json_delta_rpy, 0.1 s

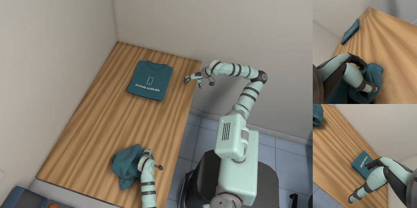R 390 -408 1039, 0 0 -100, 100 0 0, 81, tips 13 -10 103, 18 89 104, 3 90 105. L 529 42 824, 0 0 -100, -34 94 0, 60, tips 13 -2 105, 18 -75 105, 4 -76 105. Base. Camera 412 463 2061, 12 -54 -83, -96 -29 5

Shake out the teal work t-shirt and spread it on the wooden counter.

{"left": {"grip": 0.63, "thumb": {"thumb_x": 0.0, "thumb_y": -1.4, "thumb_z": 0.0}, "index": {"index_x": 0.0, "index_y": 1.7, "index_z": 0.0}, "middle": {"middle_x": 0.0, "middle_y": 1.5, "middle_z": 0.0}}}
